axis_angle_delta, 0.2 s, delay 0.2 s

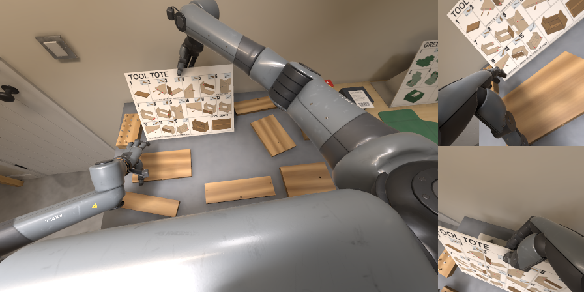R 693 52 255, -41 51 -75, 86 -4 -50, 0, tips 17 37 123, 24 53 125, 6 54 125, -13 54 121. L 408 253 62, 0 1 -100, -100 4 0, 96, tips 17 37 106, 32 -130 106, 6 -131 107, -21 -131 104. Base. Head -9 62. Camera 114 -10 698, 46 -7 -89, -16 -99 0

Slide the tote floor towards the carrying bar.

right position: 0.0 0.0 0.0; rotation: -0.87 0.47 0.14 0.1; gripper: 1.6; thumb: 0.0 -0.9 0.0; index: 0.1 1.2 0.0; middle: 0.0 1.0 0.0; ring: -0.1 1.0 0.0
left position: 0.0 0.0 0.0; thumb: 0.0 0.1 -0.1; index: 0.0 0.0 0.0; middle: 0.0 0.0 0.0; ring: 0.0 0.1 0.1
base: 0.0 0.0 0.0
